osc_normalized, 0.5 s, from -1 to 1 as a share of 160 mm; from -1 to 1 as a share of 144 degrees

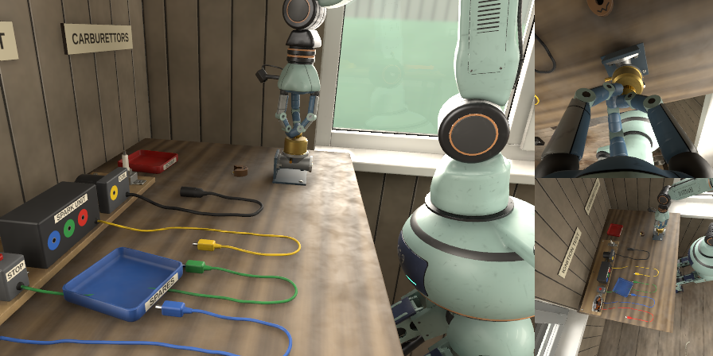R 291 -125 112, 1 0 -100, -84 -54 -1, 10, tips 0 -9 145, -11 0 134, -10 -15 140. Base. Camera 403 728 325, -6 -93 -36, -100 5 4

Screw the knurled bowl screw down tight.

[0.000, 0.000, 0.000, 0.000, 0.000, 0.000, -0.02, 0.000, -0.290, 0.074, 0.354, 0.196, 0.094, -0.322, 0.184, 0.118, 0.000, -0.002, 0.000]
